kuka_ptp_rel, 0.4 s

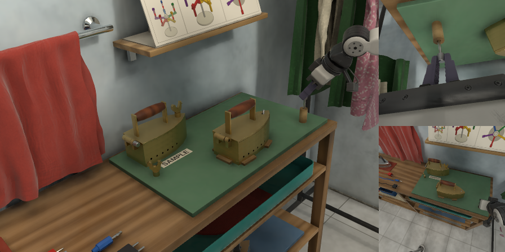R joints 57 83 -96 118 67 -55 24, 765 99 109, 44 38 -82, -66 75 -1, 13. Torso joints 617. Base. Camera -264 554 603, 88 -8 -47, -13 -99 -7

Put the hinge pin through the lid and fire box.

PTP_REL {A1 -5.63, A2 5.17, A3 2.74, A4 -4.68, A5 17.42, A6 -6.86, A7 -23.62}
GRIP(0.0)
